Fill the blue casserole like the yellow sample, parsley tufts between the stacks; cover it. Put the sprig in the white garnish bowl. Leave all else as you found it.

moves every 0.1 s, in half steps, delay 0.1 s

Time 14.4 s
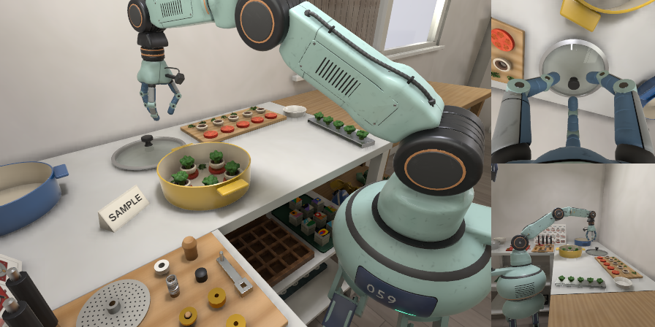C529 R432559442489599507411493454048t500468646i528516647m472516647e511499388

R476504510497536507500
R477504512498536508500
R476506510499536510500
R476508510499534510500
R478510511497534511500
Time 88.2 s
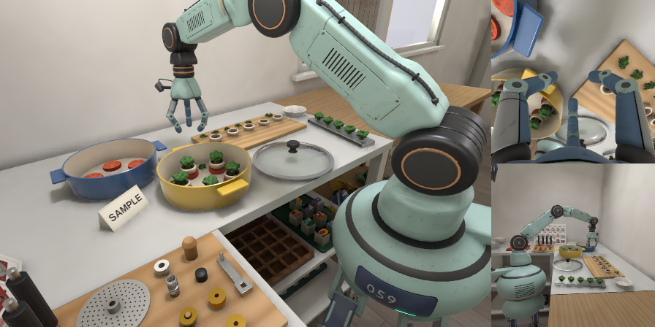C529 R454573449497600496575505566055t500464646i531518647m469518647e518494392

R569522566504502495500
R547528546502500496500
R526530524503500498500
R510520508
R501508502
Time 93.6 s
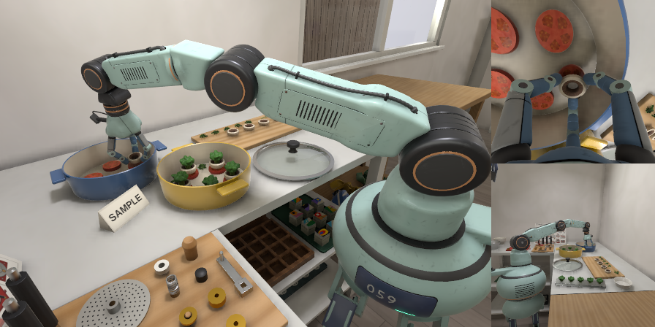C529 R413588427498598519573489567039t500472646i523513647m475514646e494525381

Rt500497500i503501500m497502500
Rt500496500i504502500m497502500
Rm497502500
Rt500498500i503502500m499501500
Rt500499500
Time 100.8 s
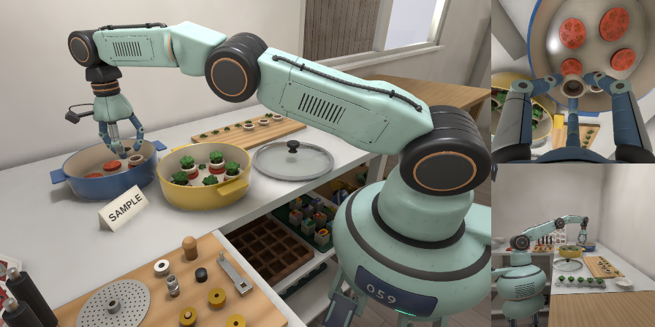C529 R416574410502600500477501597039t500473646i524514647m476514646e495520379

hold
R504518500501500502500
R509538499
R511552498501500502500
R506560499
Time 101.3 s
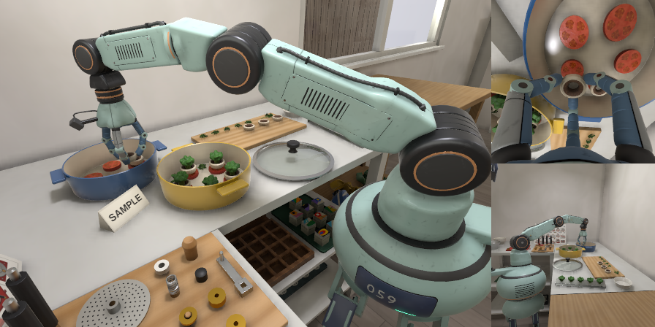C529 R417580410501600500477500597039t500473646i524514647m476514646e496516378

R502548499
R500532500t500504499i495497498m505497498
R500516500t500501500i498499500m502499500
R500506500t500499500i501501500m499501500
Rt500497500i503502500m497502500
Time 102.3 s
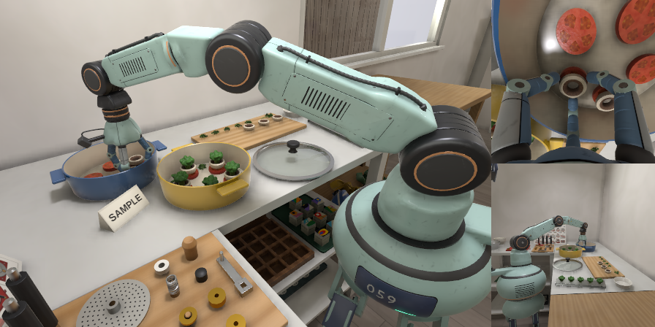C529 R417589410500600500477500597049t500468646i529517647m472516647e496515376

R500456504
R512434516500498500500t500499500
R528424530500496500500t500497500i502501500m498501500
R550448547500494500500
R569476563500492500500
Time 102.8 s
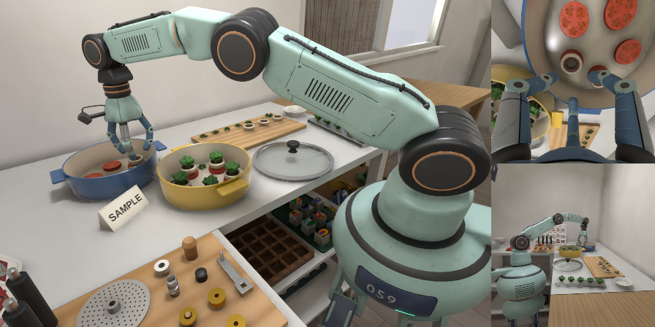C529 R423574416500600500474500597054t500465646i530518647m470517647e501507378

R578492570500490500500
R579498571500490500500
R580500573499490498500
R576500571499490498500
R577502572502490499500
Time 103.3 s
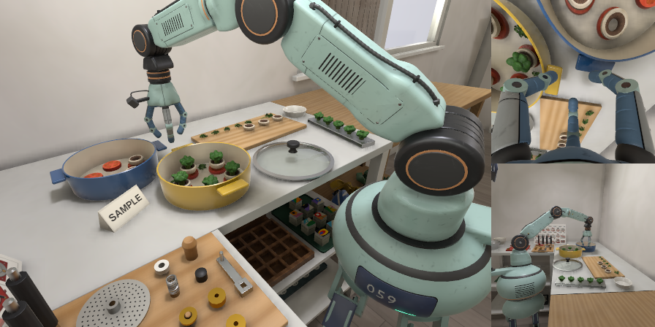C529 R442573434499600499466500594055t500464646i531518647m470518647e511496383

R579500571502490499500
R581500570502490499500
R582502572500488500500
R578500570500488500500
R579500571501490497500
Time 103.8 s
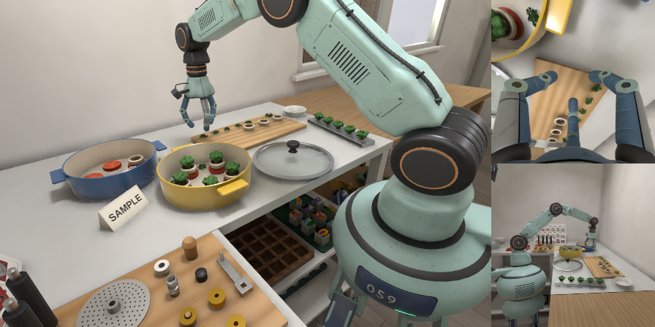C529 R466573456499600499455500589055t500464646i531518647m470518647e523490393

R581500570501490497500
R578502570500492500500
R579506571500492500500
R579510571502492499500
R573516566502492499500
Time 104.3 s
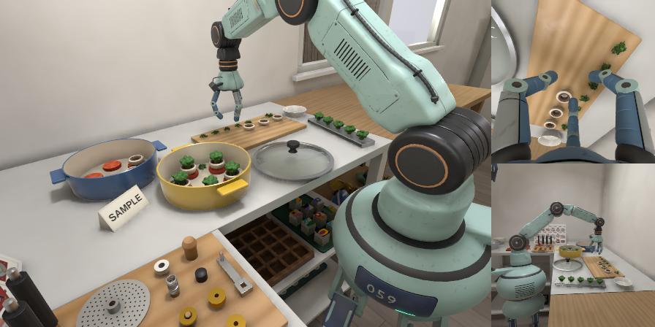C529 R486574474499600499449500586055t500464646i531518647m470518647e530490402

R570522560502494499500
R546526540502496499500
R525528522
R508518509500498500500
R501508502
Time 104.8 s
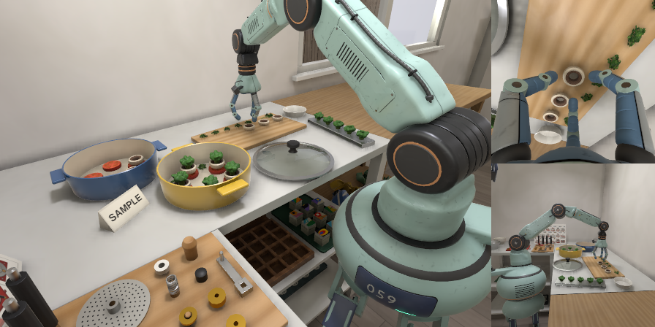C529 R499580486499600500445500583055t500464646i531518647m469518647e535493410

hold
hold
R500500500
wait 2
R499512503502500499500
R500524504
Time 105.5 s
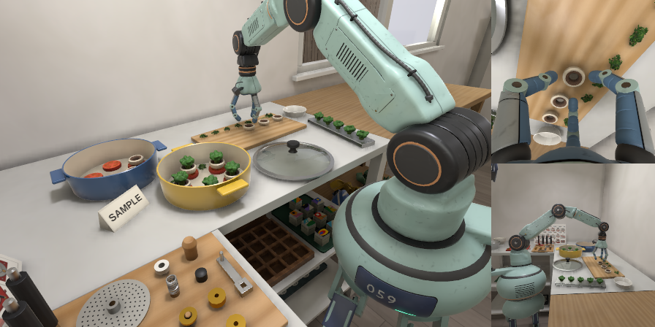C529 R499582486500600500444500583055t500464646i531518647m469518647e535494411

R499532503
R500534500t500505500i495497499m505497499
R500528500
R500518500i495497500m505497500
R500510500t500505500i496497500m504498500
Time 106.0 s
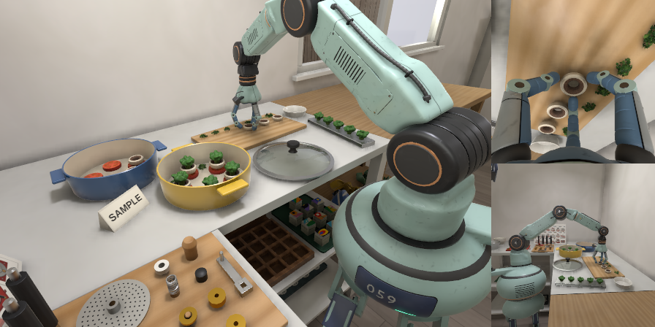C529 R499589486500600500444500583047t500468646i527516646m473516646e534496412

Ri496498500m503498500
Rt500504500i499499500m504497500
Rt500501500i498499500m502499500
Rt500504499i494496498m506497498
R500502500t500505498i492495497m507496497
Rt500503499i495497498m505497498
hold
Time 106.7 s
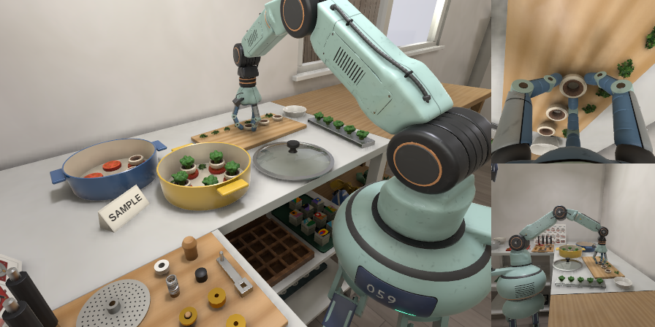C529 R499590486500600500444499583040t500472646i525514646m476514646e534497412

R497490499t500504499i494497498m505497498
R497470499m506497498
R485446491501502502500i493496498
R462430476502502503500
R438434463503502505500
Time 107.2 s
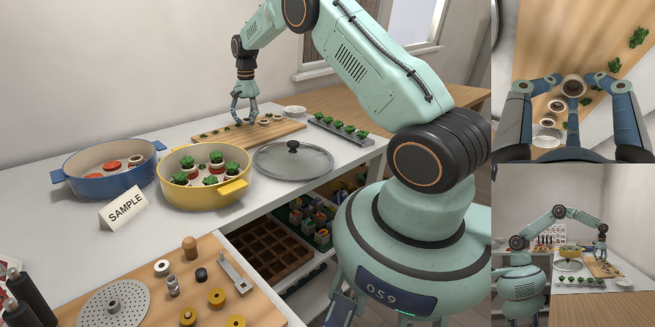C529 R496582485499600501445499584039t500472646i524514646m476514646e534494411

R420452453504504507500t500505498
R409474448504504510500
R404486444504506510500
R406496445504506510500
R406498445504504510500
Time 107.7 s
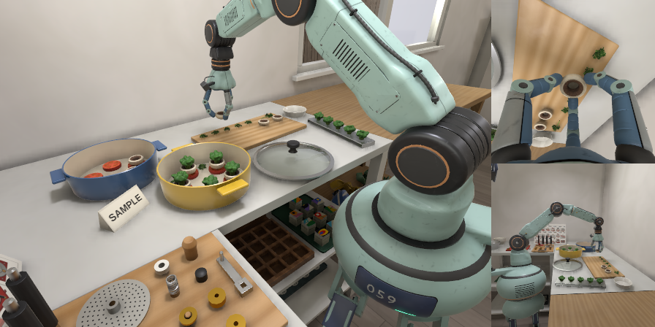C529 R473572471492600505449492586039t500473646i524514647m476514646e528490400

R406500445504504510500
R407500444505504511500
R407502444503506512500
R406500443503506512500
R408500446505504511500
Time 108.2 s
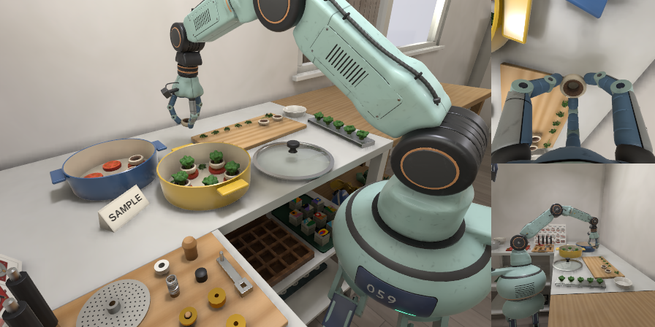C529 R447572455483598509455484588039t500473646i524514647m476514646e519492391

R408500446504504510500
R406500445504504510500
R404502444502504511500
R404502444502504511500
R404502444504504510500
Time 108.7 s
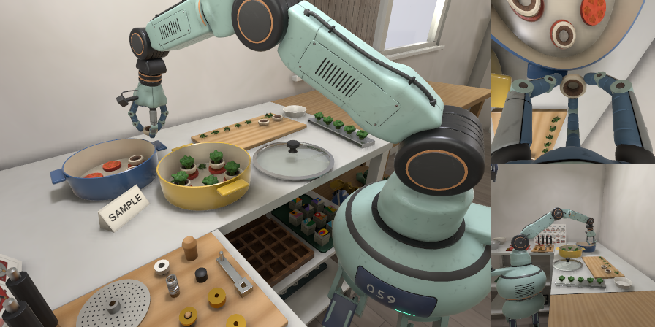C529 R421572440475596513460478589039t500473646i524514647m476514646e509499385

R406502445504504510500
R411502447501504509500
R427502458502502508500
R451504474
R471504483
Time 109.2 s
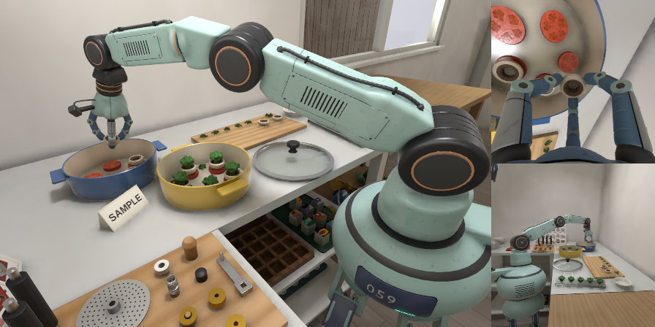C529 R398573427469594516464473589039t500473646i524514647m476514646e498516381

R487504494499500503500
hold
R501500502
hold
hold
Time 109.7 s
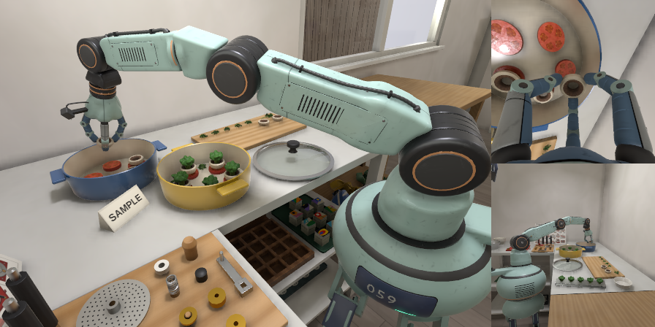C529 R395574425468593516465472589039t500473646i524514647m476514646e495521381

hold
Rt500504499i493497498
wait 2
R499518506
R496538509
R496554509500502500500
R498560504
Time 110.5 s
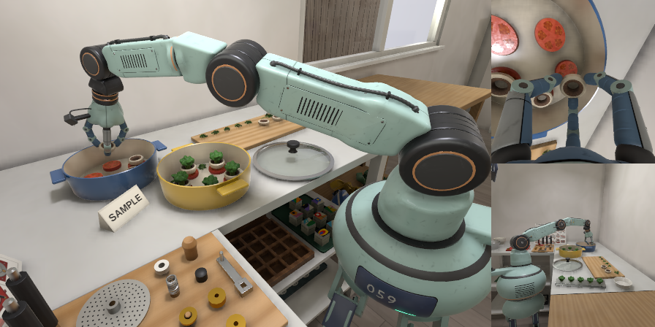C529 R395579427468593516465472590039t500473646i524514647m476514646e495523382

R499548503
R500530500t500503499i495498498m505498498
R500516500t500501500i498499500m502499500
R500508500t500499500i501501500m499501500
R500502500t500497500i503502500m497502500
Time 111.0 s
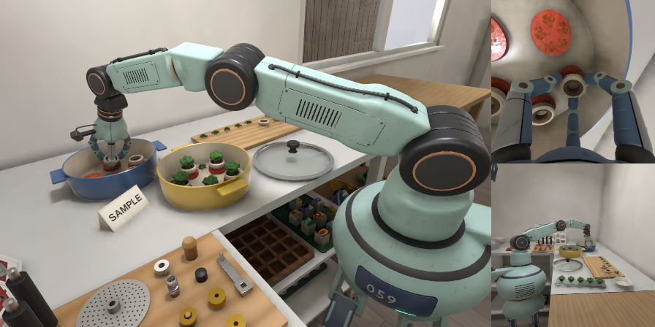C529 R395589427468593517466472590040t500472647i525514647m476514647e494525382

Rt500495500i504502500m496502500
hold
hold
hold
R500478500501500502500m499501500
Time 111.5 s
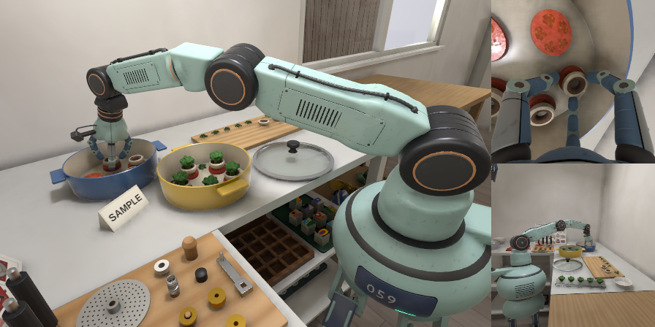C529 R395589427468593517466472590049t500467647i528516647m472516647e494525382

R504454502
R524432513501498497500
R544426527499496494500t500498500i502501500m498501500
R567438541498496492500
R583464548498498492500t500498500
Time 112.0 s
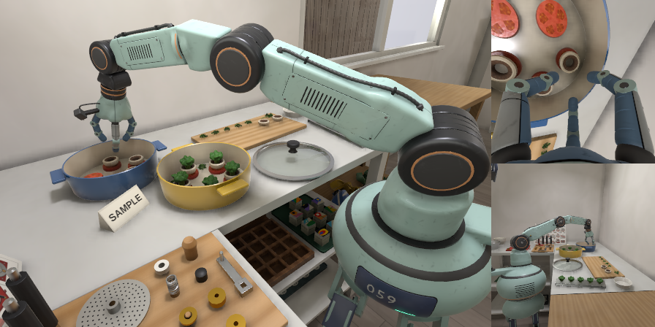C529 R402574431469594516463473589052t500466647i529517647m471517647e498516382

R592478554498498492500
R592490554496496490500
R593496556496494490500
R592498554496496490500
R592498554496496490500
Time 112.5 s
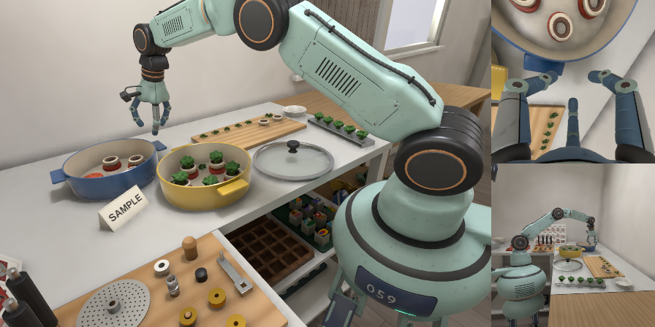C529 R427570446476596512458478588054t500465647i530517647m470518647e510499386

R593500556498496489500
R592500554498496489500
R592500554496494490500
R593500556496494490500
R593500556496496490500
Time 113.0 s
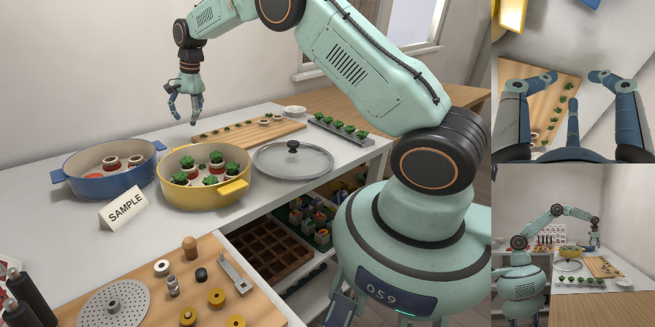C529 R453570461483598509452484587054t500465647i530517647m470518647e520492392

R594500555496496490500
R593500556496496490500
R593500556496494490500
R593500556496494490500
R594500555496496490500
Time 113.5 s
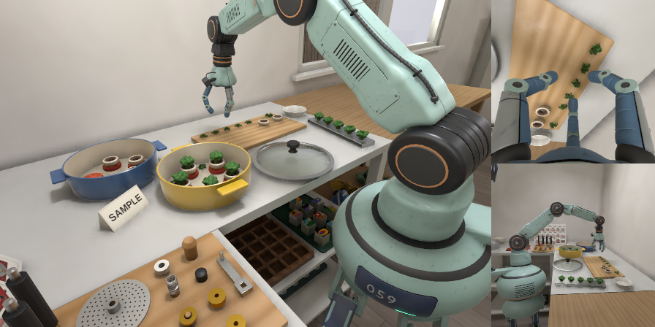C529 R478570477491599504447491584054t500465647i530517647m470518647e529490401

R593502556498496492500
R590506555498496492500
R591512552498496492500
R585522551499498494500
R575532546499498494500
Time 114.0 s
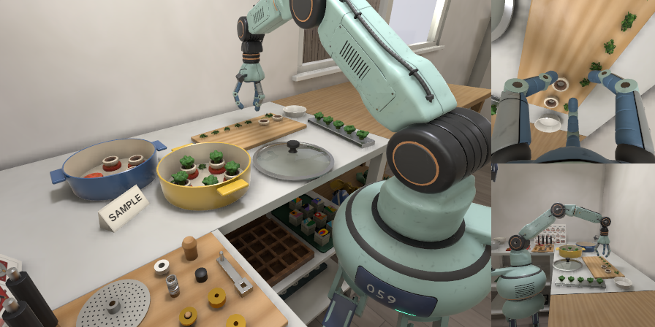C529 R504572492497600501443497582054t500465647i530517647m470518647e538493412

R551538530
R524534513499498498500
R509522504
R501510502
hold
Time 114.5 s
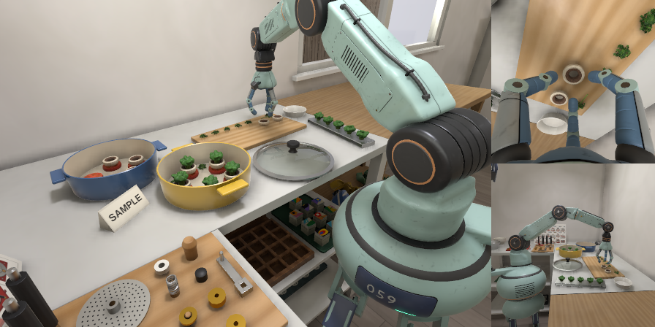C529 R514580498500600500442500582054t500465647i530517647m470518647e542497418

hold
hold
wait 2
R500512500499500498500
R500526500
R498536501
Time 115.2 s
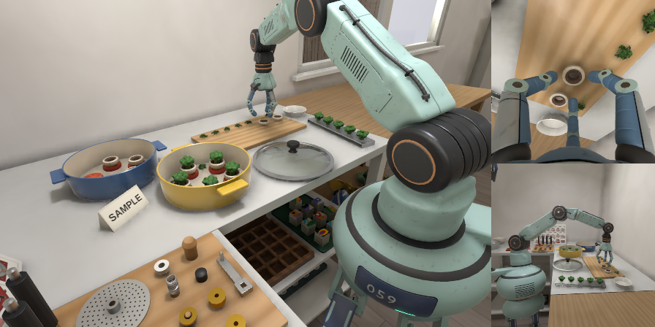C529 R514582498500600500442500582054t500465647i530517647m470518647e542497418

R500538500t500505500i495497500m505497500
R500530500
R500520500t500505500i495497500
R500512500t500505500i495497500m505497500
Rt500505500i495497500m505497500
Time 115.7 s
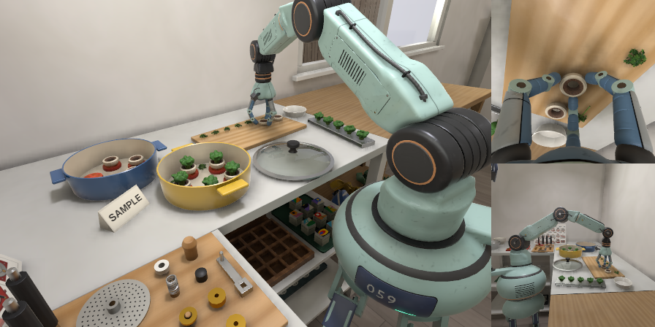C529 R514590498501600500442501582044t500470647i526515647m474515647e541500420

Rt500501500i499500500
R500502500t500503499i495497498m504498498
Rt500506497i491495496m507496496
Rt500504498i494496497m505497497
R500498500i495497498m505497498
R499480498t500504499i494497498
R495458496501502502500t500505499i494496498m506497498
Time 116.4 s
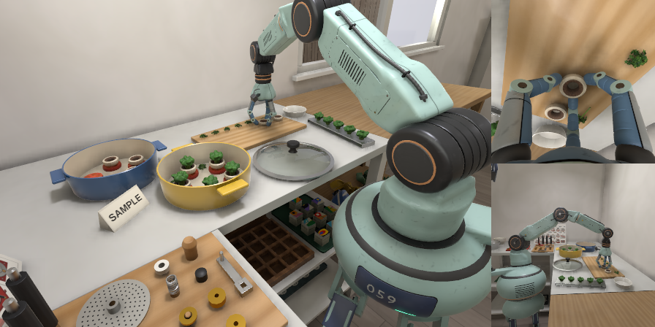C529 R514590498501600500442501582040t500472646i524514646m476514646e541500420

R476440484i493496498m507496498
R455432469500502504500
R435444455500502507500
R422460445500502507500
R416478439499502506500
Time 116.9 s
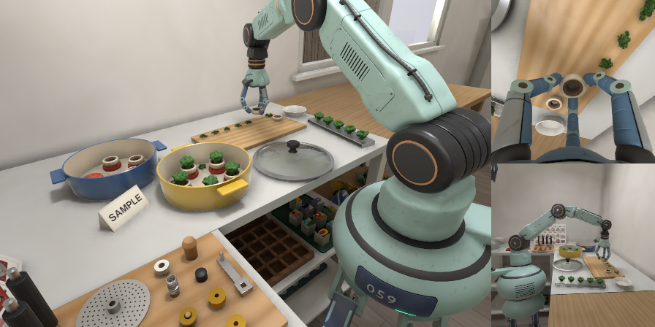C529 R504575491497600500444498583039t500472646i523513647m476514646e539493413

R414492440500502507500
R414498440500502507500
R413498438498502508500
R413500438499502510500
R413500438499502510500
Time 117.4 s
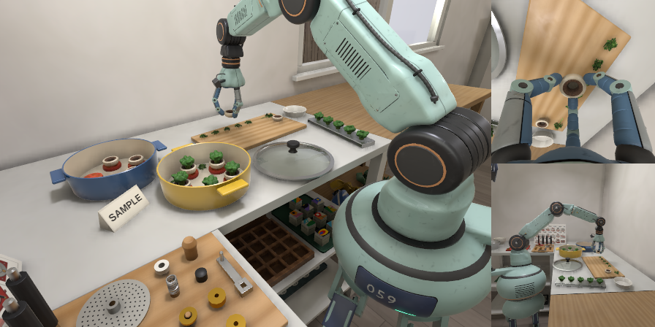C529 R481572474491600500446495584039t500472646i523513647m476513646e531490402

R415500442501502509500
R415500442501502509500
R414500440499502510500
R414500440499504510500
R414500440499504510500
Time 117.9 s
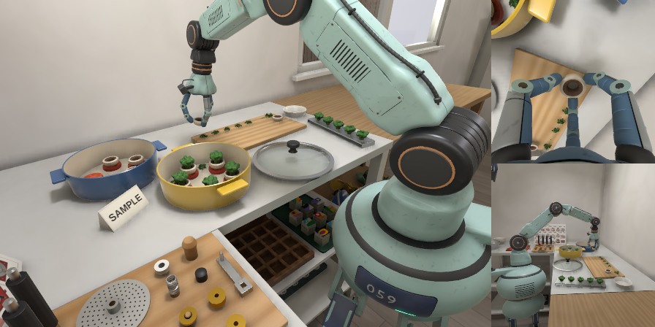C529 R456572457483599501448490585039t500472646i523513647m476513646e523490393

R416500439499502510500
R416500439499502510500
R414502440499502510500
R414502440498502508500
R413500438498502508500
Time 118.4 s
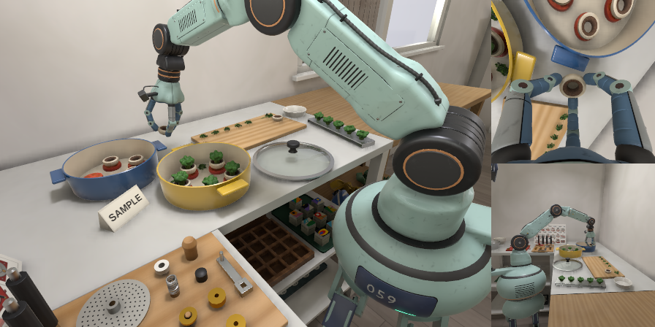C529 R433572440475597501452487587039t500472646i523513647m476513646e514494386

R413500438501502509500
R413500438501502509500
R413500438498502508500
R415502442498502508500
R419502444500502507500
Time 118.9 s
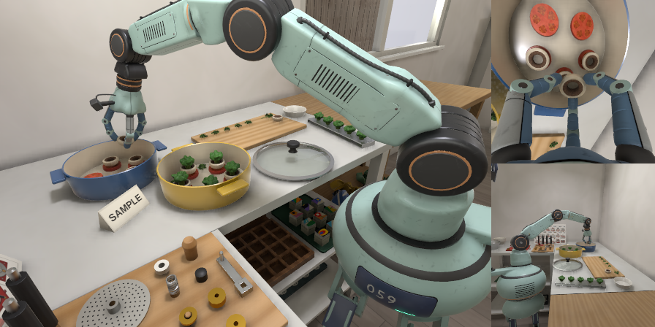C529 R406572421468595501455484588039t500472646i523513647m476513646e502507380

R425502447
R444504462500500504500
R465506477
R484502489499500503500
hold
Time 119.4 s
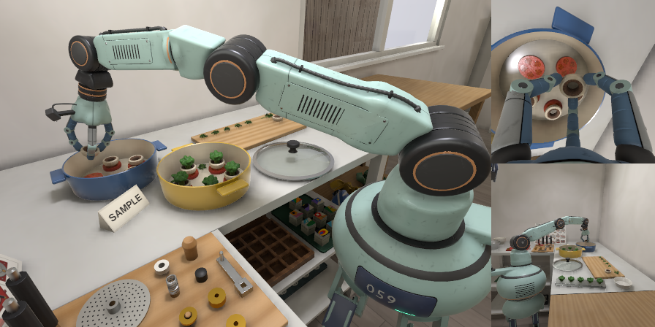C529 R391573411465594501456482588039t500472646i523513647m476513646e494522379

hold
Rt500506498i494495497m506497498
hold
hold
hold
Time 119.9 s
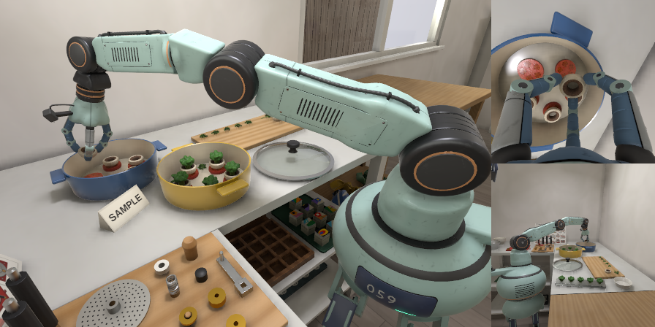C529 R391574410464593501456482588039t500472646i524513646m476514646e494523379

R495516496507502500500
R491532494515502498500
R490552492514502496500
R492566495511502498500
R497558499
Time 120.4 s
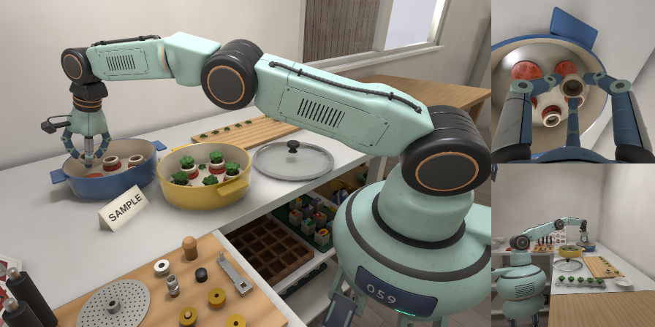C529 R389580409466594509457476587039t500472646i524513646m476514646e493523376

R499532498t500504499i495497499m504497499
R500518500t500501500i498499500m502499500
Rt500499500i501501500m499501500
Rt500497500i503501500m497502500
Rt500496500i504502500m496502500
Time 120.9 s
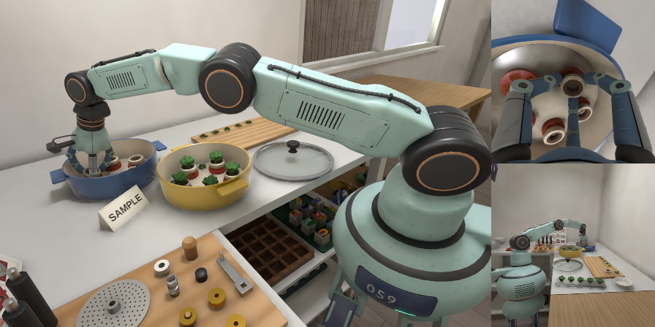C529 R389589409466593511457474587041t500471647i524513647m476514647e492524374

hold
Ri503502500
R500500500t500499500
R500492500m499501500
R500474500501500502500
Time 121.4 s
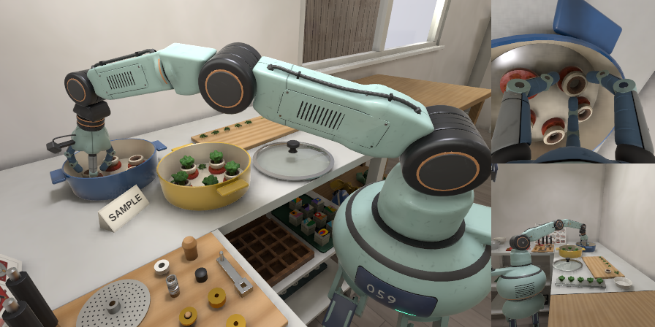C529 R389589409466593511457474587049t500467647i529516647m472516647e492524374

R510454505
R532438522498504497500i500501500
R554436538496508493500t500498500i501502500m498501500
R571454550495508496500
R581474556495508496500t500498500
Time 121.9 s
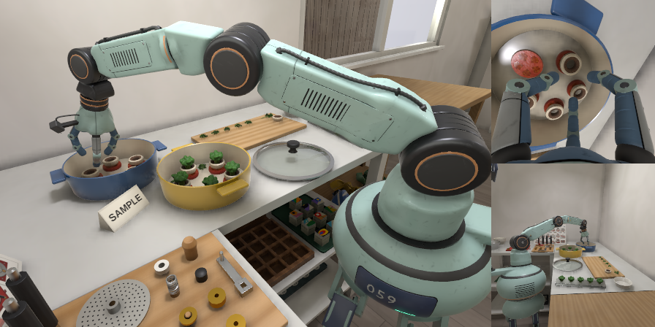C529 R397575415468594511460476589052t500466647i530517647m470517647e500509376

R583486559494508494500
R583494559496508493500
R585498563496510493500
R587500562494512494500
R584500561496510493500
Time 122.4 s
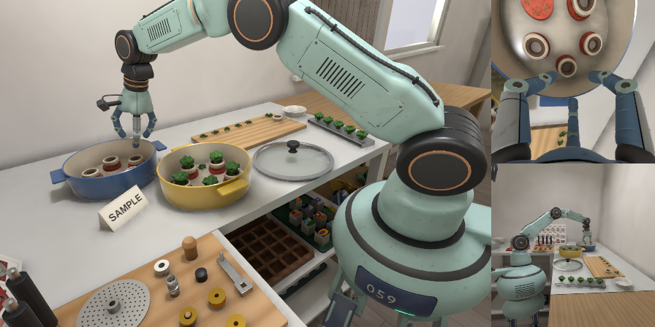C529 R419573430472596509466481592055t500465647i530518647m469518647e509497379

R583500559496510493500
R583500559496512493500
R584498561496512493500
R584500561495512491500
R584500561495512491500
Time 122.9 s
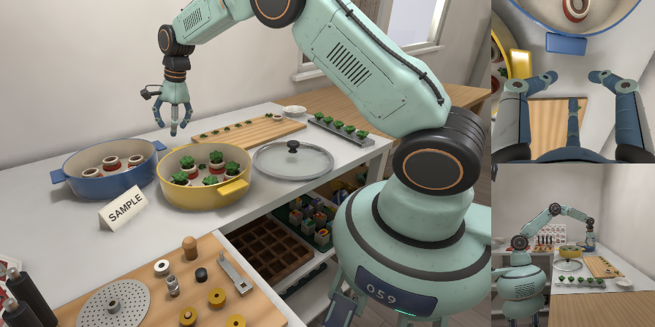C529 R442573447478597507476487596055t500465647i530518647m469518647e518490386

R587500562496512493500
R585500558496512493500
R583500559496512493500
R583500559496512493500
R587500562498512492500
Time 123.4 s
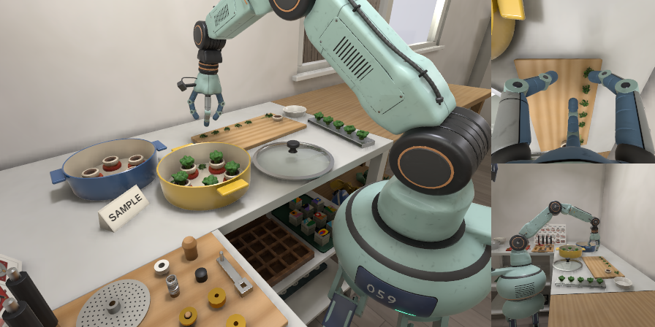C529 R468572466485599505487494599055t500465647i530518647m469518647e528488396

R584500561498512492500
R584500561498512492500
R584500561498512492500
R587500562496512493500
R584498561497510495500
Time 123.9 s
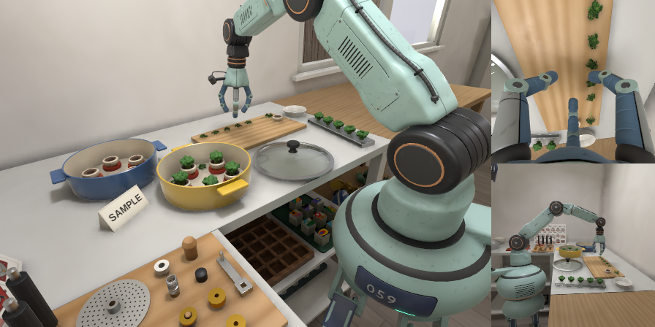C529 R490573481492600503497497600055t500465647i530518647m469518647e534489405

R583500559499510494500
R585502558499510494500
R586506560499510494500
R583512559499508494500
R578518555499508494500
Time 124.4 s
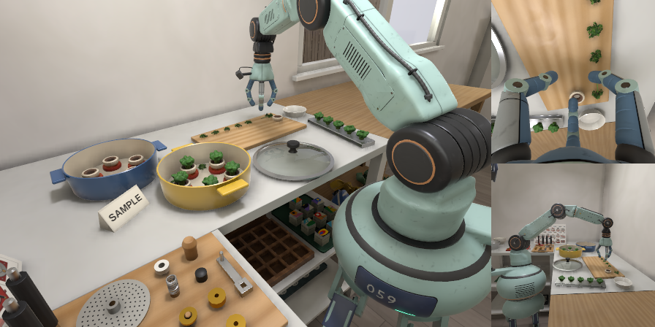C529 R516573500497600501508500600055t500465647i530518647m469518647e546496419

R566524546500508496500
R539528530501504497500
R521526515501502497500
R506516506
hold
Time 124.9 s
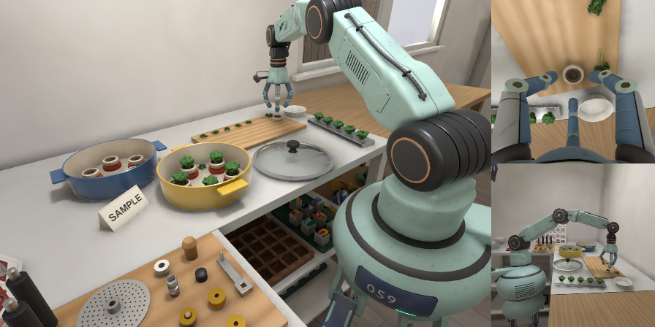C529 R528579509500600500512500599055t500465647i530518647m469518647e550502426

hold
R499500498
hold
hold
hold
R500512500
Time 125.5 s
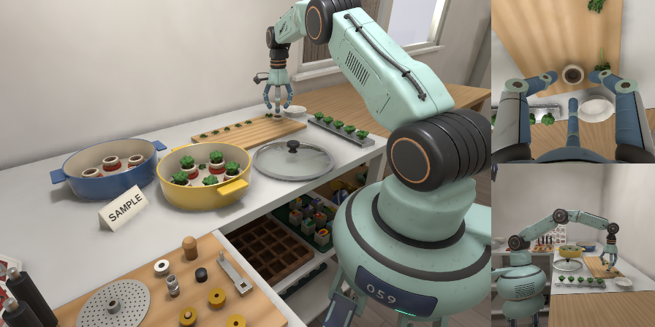C529 R528580509500600500512500599055t500465647i530518647m469518647e549503426

R502526499
R501536497498500501500
R500538500t500505500i495497500m505497500
R500530500
R500520500t500505500i495497500
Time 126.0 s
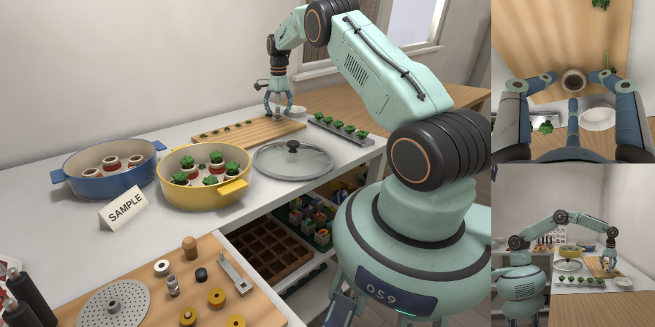C529 R528587509500600499512501599053t500465647i530518647m470518647e549504427

R500512500t500505500i495497500m505497500
Rt500505500i495497500m505497500
Rt500505500i499499500m501500500
Rt500501500i497498499m503499499
R500502500t500504498i493496497m507496497
